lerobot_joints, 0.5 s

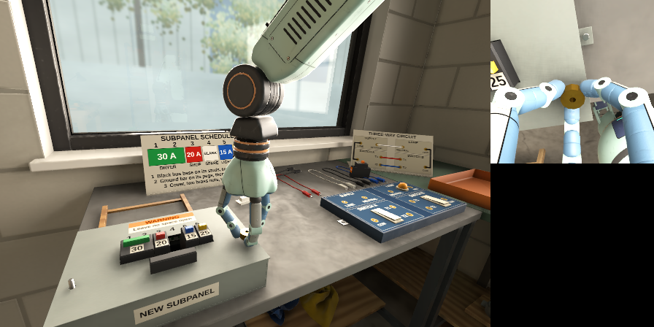R joints -17 3 122 -5 44 162, 341 108 81, 0 0 -100, -78 -62 0, 19, tips 0 -17 146, 15 9 145, -15 8 146. Torso joints 175. Base. Camera 59 332 330, 76 -57 -30, -59 -81 5
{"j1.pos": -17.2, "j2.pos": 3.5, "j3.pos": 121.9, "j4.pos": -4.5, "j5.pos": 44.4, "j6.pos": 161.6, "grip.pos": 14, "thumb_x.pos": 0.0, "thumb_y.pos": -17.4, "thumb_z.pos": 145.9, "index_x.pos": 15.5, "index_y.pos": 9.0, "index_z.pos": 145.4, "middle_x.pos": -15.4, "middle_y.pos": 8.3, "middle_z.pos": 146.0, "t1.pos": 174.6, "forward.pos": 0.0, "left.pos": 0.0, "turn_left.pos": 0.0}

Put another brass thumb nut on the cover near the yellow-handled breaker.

{"j1.pos": -17.2, "j2.pos": 3.4, "j3.pos": 121.9, "j4.pos": -4.8, "j5.pos": 44.3, "j6.pos": 161.5, "grip.pos": 24, "thumb_x.pos": 0.0, "thumb_y.pos": -26.5, "thumb_z.pos": 146.3, "index_x.pos": 22.0, "index_y.pos": 13.1, "index_z.pos": 146.6, "middle_x.pos": -22.9, "middle_y.pos": 13.2, "middle_z.pos": 146.6, "t1.pos": 174.6, "forward.pos": 0.0, "left.pos": 0.0, "turn_left.pos": 0.0}
